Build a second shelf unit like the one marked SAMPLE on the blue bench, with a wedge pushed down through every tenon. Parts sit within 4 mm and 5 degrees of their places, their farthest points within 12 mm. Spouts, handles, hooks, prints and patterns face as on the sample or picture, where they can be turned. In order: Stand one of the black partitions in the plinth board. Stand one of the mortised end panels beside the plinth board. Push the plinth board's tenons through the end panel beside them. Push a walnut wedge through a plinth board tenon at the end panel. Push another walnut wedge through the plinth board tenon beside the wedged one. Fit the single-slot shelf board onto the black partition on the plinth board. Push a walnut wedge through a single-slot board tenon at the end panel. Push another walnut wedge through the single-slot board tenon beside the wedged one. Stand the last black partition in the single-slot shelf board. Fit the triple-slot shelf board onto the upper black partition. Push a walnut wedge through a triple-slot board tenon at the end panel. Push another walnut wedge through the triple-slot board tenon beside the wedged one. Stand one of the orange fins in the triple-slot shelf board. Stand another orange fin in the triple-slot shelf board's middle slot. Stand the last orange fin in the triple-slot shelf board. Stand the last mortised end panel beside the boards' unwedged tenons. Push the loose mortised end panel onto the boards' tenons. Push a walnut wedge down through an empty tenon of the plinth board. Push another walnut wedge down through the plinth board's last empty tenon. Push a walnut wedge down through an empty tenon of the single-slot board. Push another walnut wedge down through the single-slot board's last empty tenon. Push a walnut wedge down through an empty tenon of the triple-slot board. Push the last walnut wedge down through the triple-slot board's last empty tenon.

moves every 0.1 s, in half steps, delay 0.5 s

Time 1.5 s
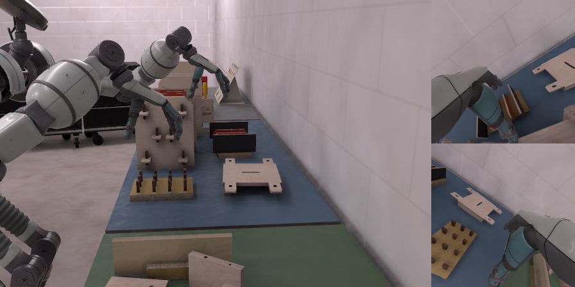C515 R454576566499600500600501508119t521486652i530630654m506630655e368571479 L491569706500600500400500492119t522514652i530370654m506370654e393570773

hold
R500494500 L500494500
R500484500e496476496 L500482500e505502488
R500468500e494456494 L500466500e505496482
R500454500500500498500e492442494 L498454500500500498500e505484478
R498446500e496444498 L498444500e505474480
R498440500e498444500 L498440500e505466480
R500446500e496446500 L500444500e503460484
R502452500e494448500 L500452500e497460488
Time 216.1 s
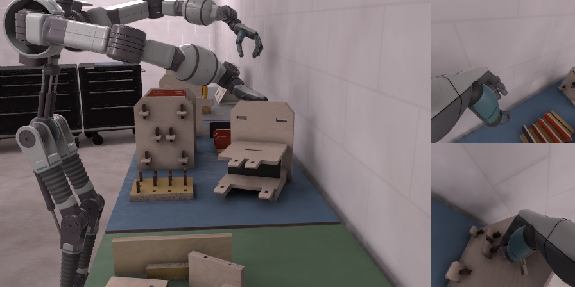C515 R536591651496583445590479462000t521547653i524570655m509556578e427514623 L537534802494588453401501515042t521473653i534411654m509411654e413475881

hold
hold
hold
Rt502509497i501490497
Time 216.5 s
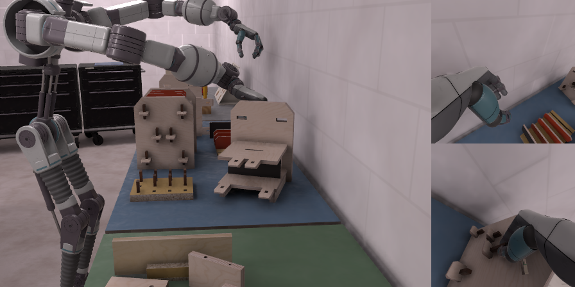C515 R536592650496583445590480462000t521547653i524570655m509556578e427514623 L538535802493588453401500515042t521473653i534411654m509411654e413475881

Rt500500499i500499500
Rt500499500i500501500
hold
R500502500t501500500i500501499
Rt501499500
Rt500496500i499504500
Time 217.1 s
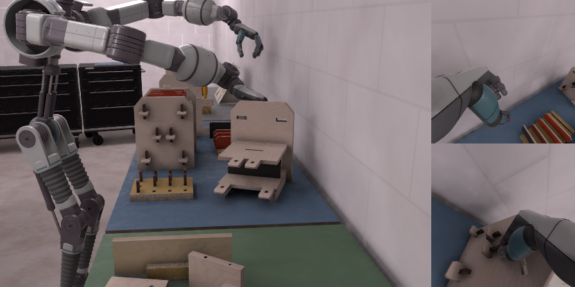C515 R536591650496583445590480462000t521547653i524571655m509556578e427514623 L538534802494588453401501515042t521473653i534411654m509411654e413475881

Rt500496500i499504500
Rm500500502
Ri500501500m500499506
R500490500i500499500m500499505
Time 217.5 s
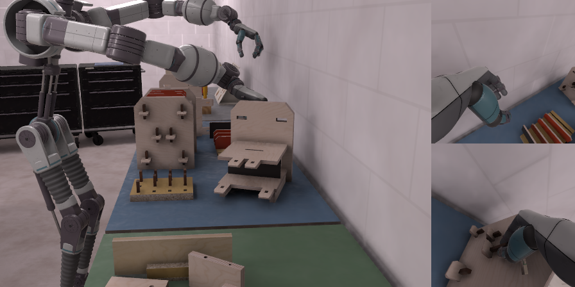C515 R536592650496583445590480462000t521545653i524572655m509556578e427514623 L538534801494588453401501515042t521473653i534411654m509411654e413475881

R500470502m500499508
R500458502502498502500t500504500i500497500m500500510
R500464502504496504500t500505500i500495500e497474490
R500480498506496508500i501495500
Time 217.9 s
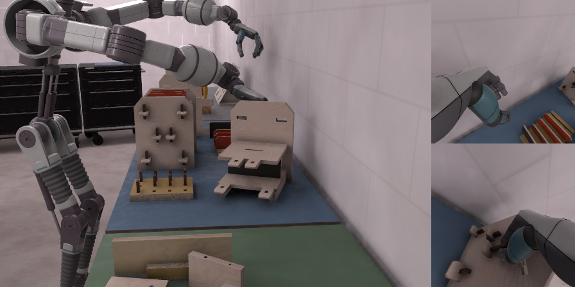C515 R536592650496583445590480462005t521541653i524576655m509556579e427514623 L538534801494588453401501515042t521473653i534411654m509411654e413475881

R502492498508496508500t500504500i501495500
R502500498506498506500t500504500i501495500
Rt500504500i500495500
R500500500t500504500i500495500
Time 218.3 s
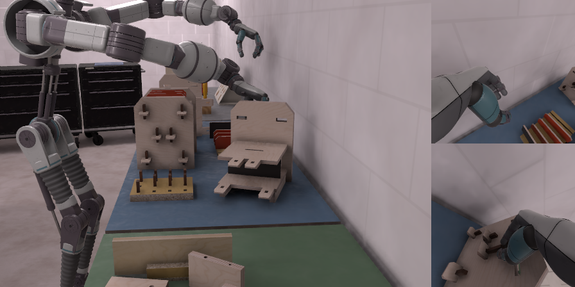C515 R536587651496584446591480463003t521541653i524575655m509554589e427512622 L538534801494588453401501515042t521473653i534411654m509411654e413475881

Rt500503499i500497499
R498502500t501508497i502491497m500500497
R498512498t501509497i502491497m500499496
R500518494t500504499i500496499m500499496
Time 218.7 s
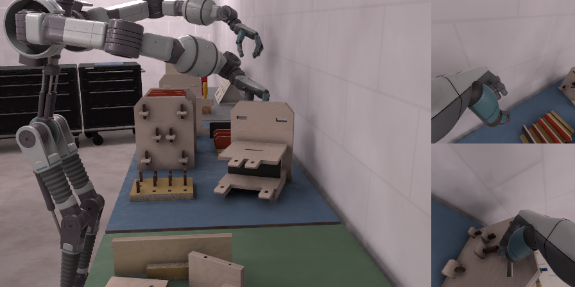C515 R536584651493586449592486464000t521547653i525569655m509555593e426509621 L538534801494588453401501515042t521473653i534411654m509411654e413475881

R501516490i500496499m500500496
R499516488t501506498i501494498m500500496
R495522488t501513496i502488496
R495530488t500508498i501493498m500500497
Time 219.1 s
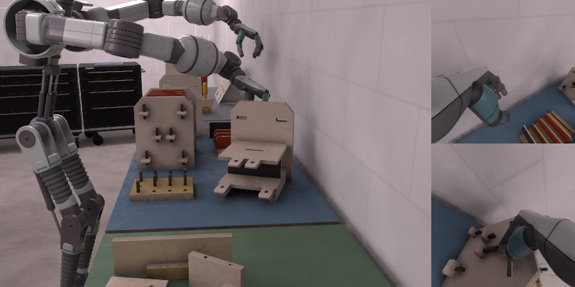C515 R536584651493586449592487464000t522550653i525566655m509555592e426509621 L538534802494588453401501515042t521473653i534411654m509411654e413475881

R497540488t500506498i501494498m500500499
R499546488
R497552488m500500502
R497554488500500504500
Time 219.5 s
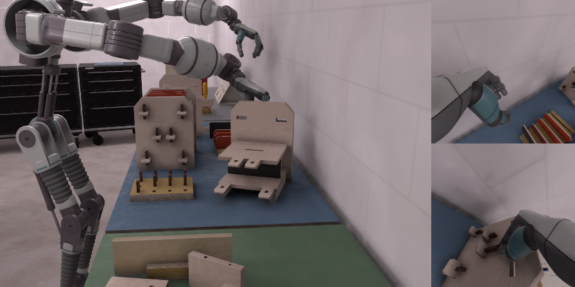C515 R536586650493586449592486464000t521549653i525565655m509554587e426511620 L538534802494588453401501515042t521473653i534411654m509411654e413475881

R497550488e500514502
R495542486
R495534486
hold
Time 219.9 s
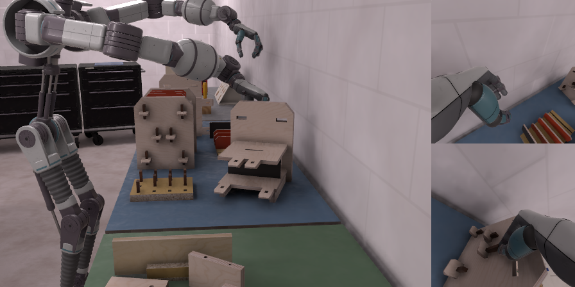C515 R536588650494586449592485464000t521550653i525566655m509554584e426512620 L537534802494588453401501514042t521473653i534411654m509411654e413475881

hold
hold
R493534488
R491536490
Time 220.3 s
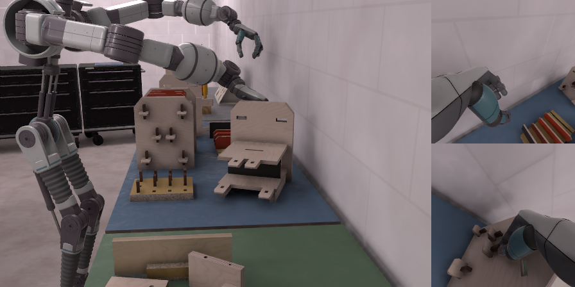C515 R536592650494586449592485465000t521550653i525566655m509554586e426514621 L537535802494588453401500515042t521473653i534411654m509411654e413475881

R491536490
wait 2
R490528492t501504499i501494498m500500501
R490522493t500497500i500501499m500500503
R498504498t500490501i499508500m500500506
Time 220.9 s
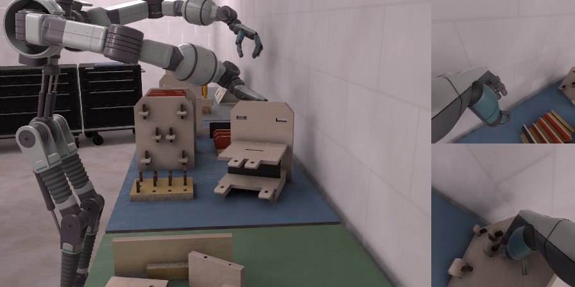C515 R535593650494586449592485465000t521551653i525567655m509554586e426514621 L537535802494588453401501515042t521473653i534411654m509411654e413475881

R510484505t500488501i499509500
R529464518i499508499
R547446530m500500501e526472543
R553430529i500501500e528464547
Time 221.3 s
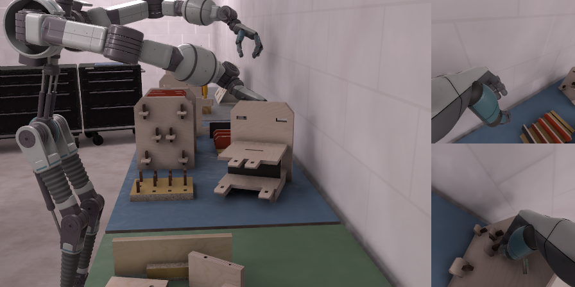C515 R535593650494586449592485465000t521551653i524568656m509554587e426514621 L537534802494588453401501515042t521473653i534411654m509411654e413475881

R545416516e520460533
R516404503e504454500
R480406497e487450473
R460416492e478454459
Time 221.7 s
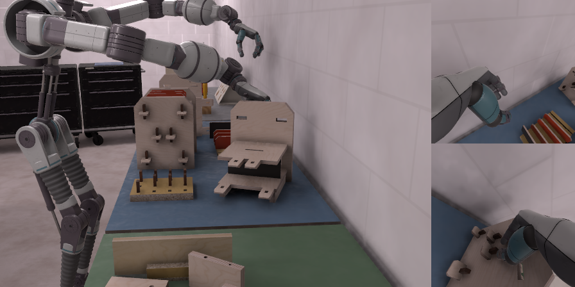C515 R539588652493586449592487464006t521540653i523577655m509554592e427513622 L538534801494588453401501515042t521473653i534411654m509411654e413475881

R458426492e478462463
R466454496e483476475
R480474499
R494490502
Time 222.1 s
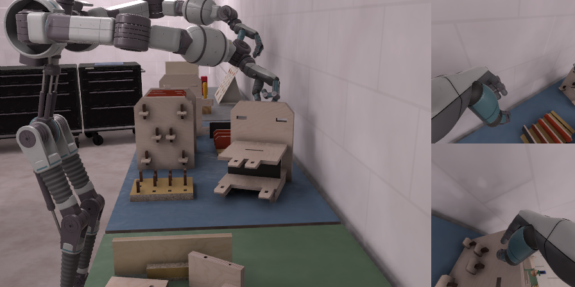C515 R545571655492586449593487464006t521539653i523578655m509554593e431505629 L538534802494588453401501515042t521473653i534411654m509411654e412475881

hold
hold
hold
hold
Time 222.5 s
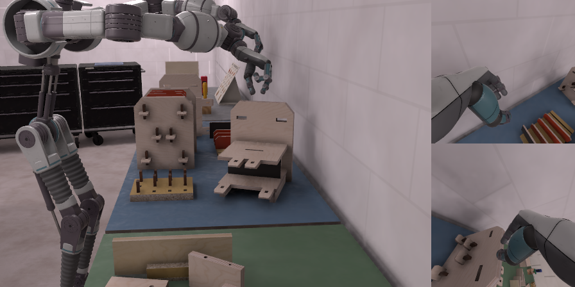C515 R537556654493586449593486465006t521539653i524578655m509554593e426496620 L538533801494588453401501515042t521473653i534411654m509411654e412474881

hold
hold
R500506500
R500506500
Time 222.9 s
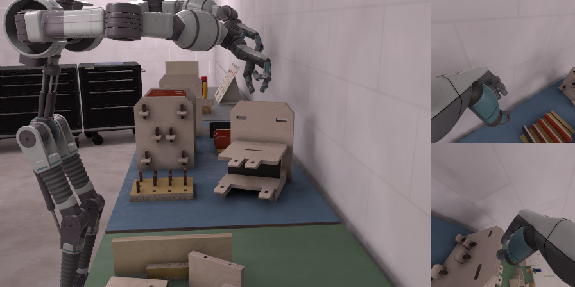C515 R537556654493586449593487465006t521539653i524578655m509554593e426496620 L538534802494588453401501515042t521473653i534411654m509411654e413475881

hold
hold
B500500501
B500500511
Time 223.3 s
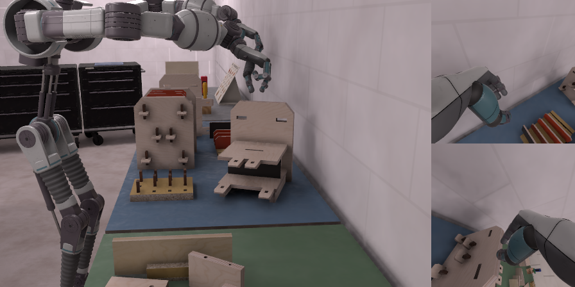C515 R537556654493586449593487464006t521539653i524578655m509554593e426496621 L538534802494588453401501515042t521473653i534411654m509411654e413475881

B499500528
B499501547
B498501558
B498502560
B498501551
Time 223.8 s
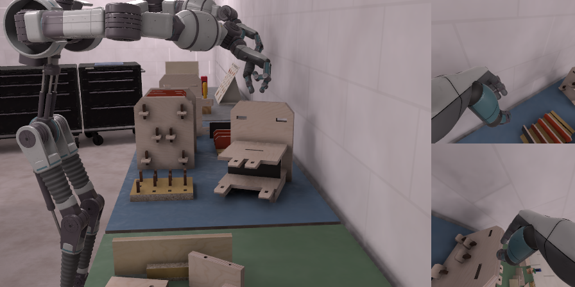C515 R537556654493586449593487465006t521539653i524578655m509554593e426496621 L538534802494588453401501515042t521473653i534411654m509411654e413475881

B499501534
hold
hold
hold
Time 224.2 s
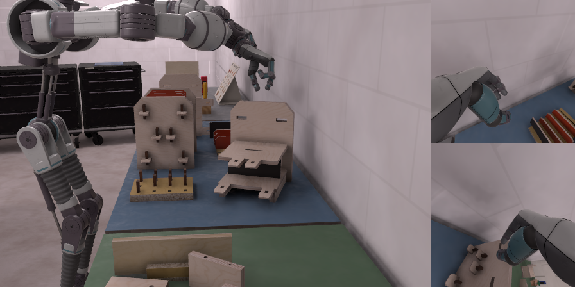C515 R545557678498586449596487475006t521539653i524578655m509554593e438496633 L529534824499588453400500503042t521473653i534411654m509411654e396474890

hold
hold
hold
hold
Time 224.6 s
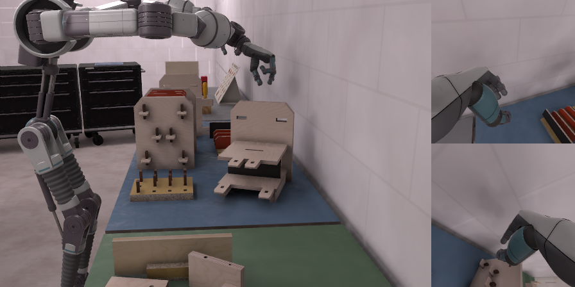C515 R549556703504585448598487485006t521539653i524578655m509554593e448496646 L518534847504588452400501493042t521473653i534411654m509411654e379475897

hold
hold
hold
hold
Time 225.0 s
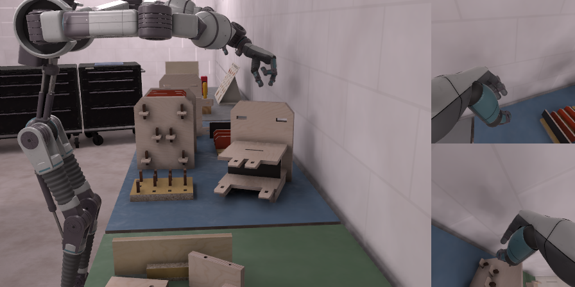C515 R549557701503586448598487485006t521539653i524578655m509554593e448496645 L519534845504588453400500493042t521473653i534411654m509411654e380475897

Rt500497500i500504501m500500502
Rt499484503i501518503m499501517
Rt500467502i504534502m498522545
Rt500457499i507537499m499560556
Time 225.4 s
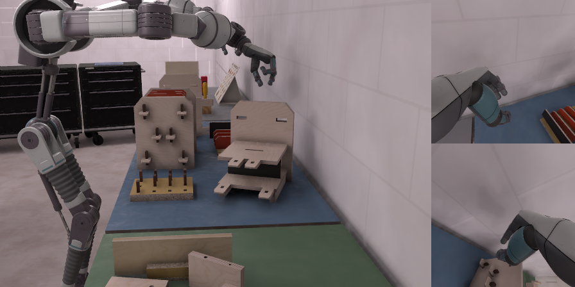C515 R549556702504586448598487485006t521539653i524578655m509554593e448496645 L519534846504588453400501493042t521473653i534411654m509411654e379475897

Rt501465496i508531496m501570540
Rt501478496i506520496m502547515
Rm502524501
Rt500496499
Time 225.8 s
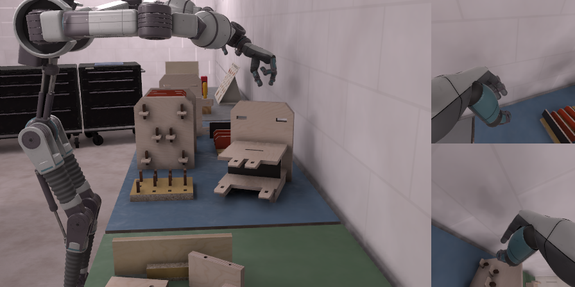C515 R549556702504586448598487485014t521534654i524584657m509553598e448496645 L519534846504588453400501493042t521473653i534411654m509411654e379475897

Ri501497501m500499500
R493498512502506500500t500503501i501493501m500492500
R487496527504516498500t500507501i500491501m500489500
R477494549506526496500t500510501i500491500m500489500
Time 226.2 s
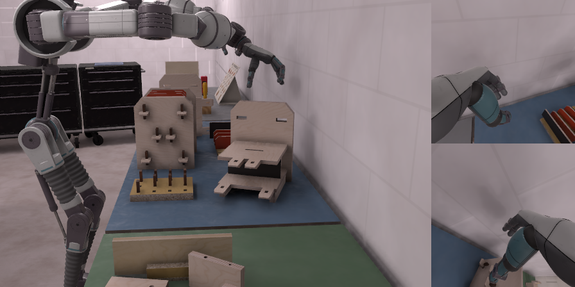C515 R549557702504586448598487485113t521490653i532626655m508621655e448496645 L519534846504588453400501493042t521473653i534411654m509411654e379475897

R471496565508534496500t500511501i500491500m500489500
R464498572508538496500t500510500i500490500m500489500e520506575
R464500574510540497500t500511500i500489500m500489500e518506579
R464498572510540497500t500510500i500490500m500489500
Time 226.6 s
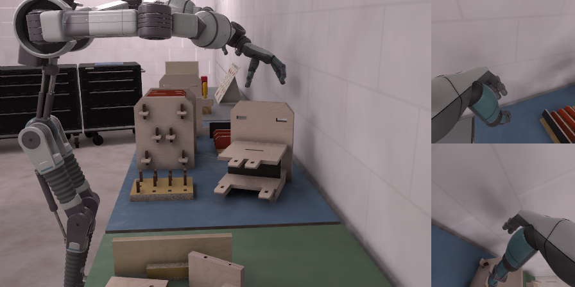C515 R549556702503586449598487484118t522487652i534626655m509624655e448496646 L519534846504588453400501493042t521473653i534411654m509411654e379475897

R464500570510540497500t500510500i500490500m500489500e514506579
R462500570508540496500t500510500i500490500m500489500e512488581
R464498570508540496500t500510500i500489500m500489500e508470581
R464498572510540497500t500510500i500489500m500490500e504468580
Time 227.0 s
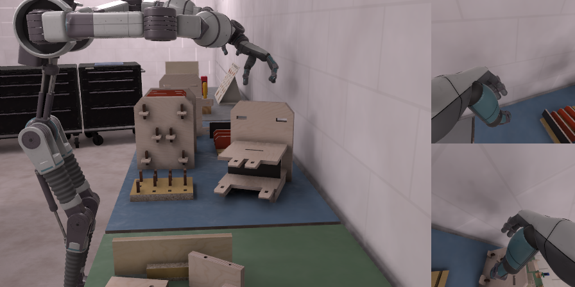C515 R543556714495589454591486462091t522500654i534613655m509610655e452498657 L519534846504588453400500493042t521473653i534411654m509411654e379475897

R462502570510540497500t500510500i500489500m500490500e502472578
R462508570510538497500t500510500i500489500m500489500e500470578
R462514570510538497500t500510500m500495500e496470578
R464524570510540497500t500511500i500494500m500496500e494480576
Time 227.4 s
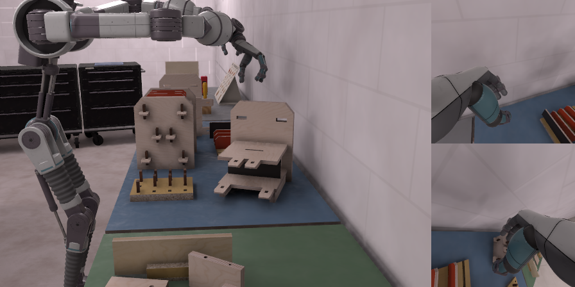C515 R535556728486592463577487437065t522513654i533600655m509596655e455498673 L519534846504588453400500493042t521473653i534411654m509411654e380475897

R462536568510540497500t500500499i500498500e494498572
R462558568510538497500t500504499i500495499m500496499e494510570
R465570566510536497500i500497500m500499500e491516568
R469588556508532496500t500504500i500498500e493554554
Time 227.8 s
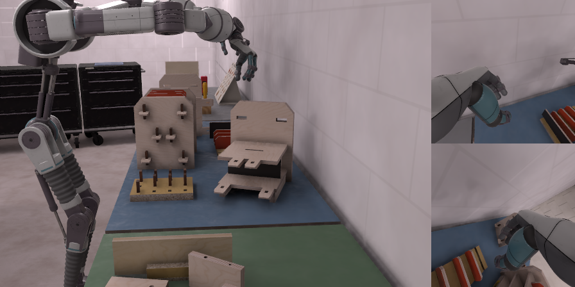C515 R528556743480595475556490418039t522525654i534586655m509583655e456492688 L519534846504588453400500493042t521473653i534411654m509411654e380475897

R474604545506528496500t500504500e494594538
R482614531506520498500t500501500i500499499m500500499
R491614524504514498500t500506499i500496499m500497499e489594525
R493604514502508498500t499501500i500501500m500501500e487582523
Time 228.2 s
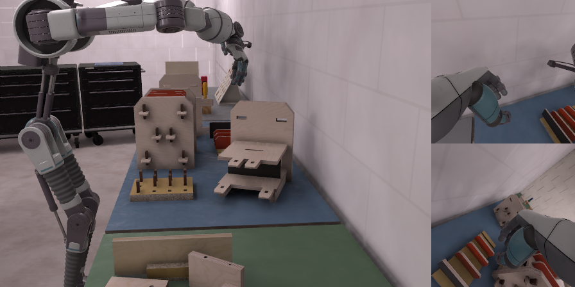C515 R520564758478597487531495405027t522531653i534580655m509578655e454491703 L519535846504588453400500493042t521473653i534411654m509411654e380475897

R492598508t500501500i500500501m500499500
R498568504t500499501i500502501m500502501
R500546500i500501500
R498528500
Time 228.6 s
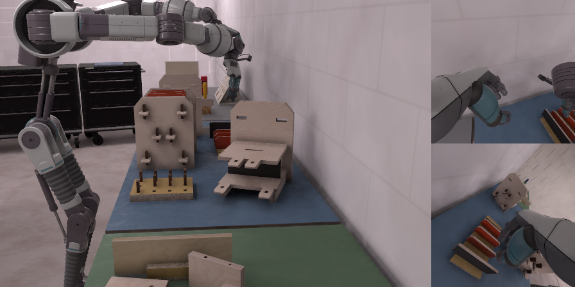C515 R514584768478598496511499401021t522536653i533578655m509578654e453506712 L519535846504588453400500493042t521473653i534411654m509411654e379475897

hold
hold
hold
hold
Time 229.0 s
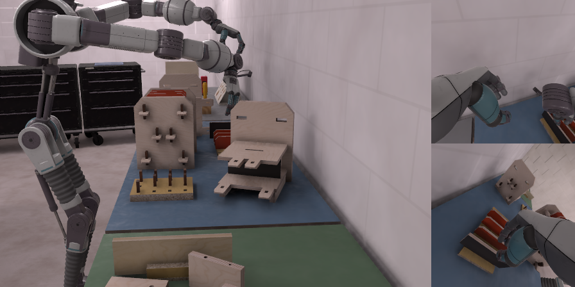C515 R514602770479598498508500400019t522538653i534577655m509577654e450519717 L519534846504588453400501493042t521473653i534411654m509411654e379475897

hold
hold
hold
hold
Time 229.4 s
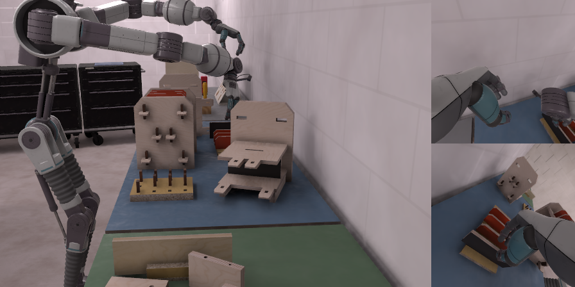C515 R513606770479598498508500400020t522538653i534578655m509578655e450521718 L519534846504588453400501493042t521473653i534411654m509411654e379475897

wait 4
R502498500
hold
hold
hold
R498514502
R498530502
R498542502
R500540502
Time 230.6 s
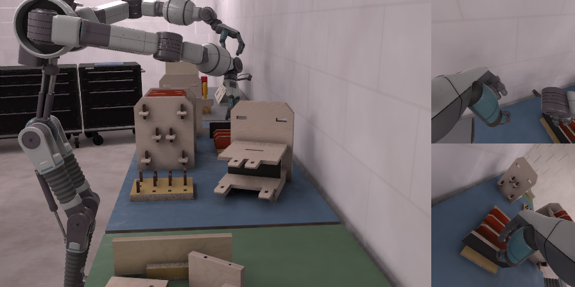C515 R514605770479598498508500400020t522538653i534578655m509578655e450521718 L519534846504588453400501493042t521473653i534411654m509411654e379475897

R500532500
R498522500
R500510500
R498504500502500500500
R500502500
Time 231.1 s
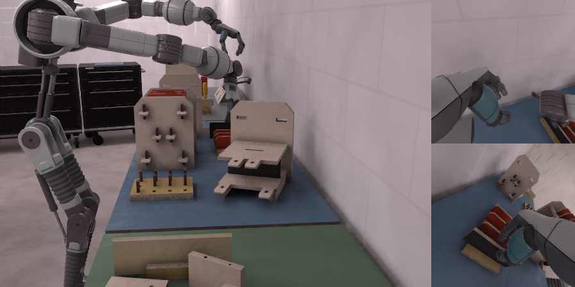C515 R513610771479598498508500400020t522538653i534578655m509578655e449524720 L519534846504588453400500493042t521473653i534411654m509411654e380475897

Rt500502500i500498500m500498500
Rt500505500i500495500m500495500
Rt500505500i500495500m500494500
Rt500505500i500495500m500494500
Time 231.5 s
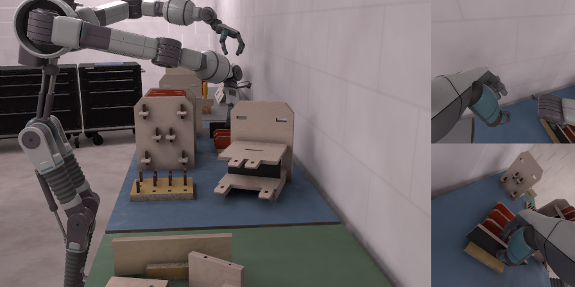C515 R513615771479598498508500400020t522538653i534578655m509578655e448527721 L519534846504588453400501493042t521473653i534411654m509411654e379475897

Rt500505500i500495500m500494500
Rt500505500i500495500m500494500
Rt499500500i500494500m500500499
Rt500505498i500498499m500497498
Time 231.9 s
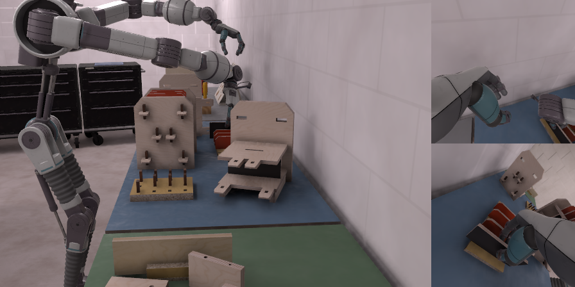C515 R513616771479598499508500400016t522540653i534576655m509576655e448527721 L519534846504588453400501493042t521473653i534411654m509411654e379475897

Rt501510496i499497498m500496497
Rt501515495i499496497m500494497
Rt501513496
Ri499495498
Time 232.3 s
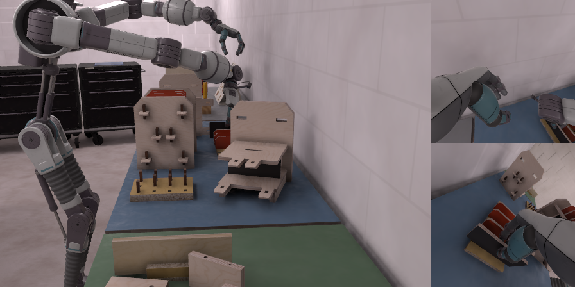C515 R513615771479598499508500400006t522544654i534571655m509570656e448527721 L519534846504588453400501493042t521473653i534411654m509411654e379475897

hold
hold
R500476500
R500452498
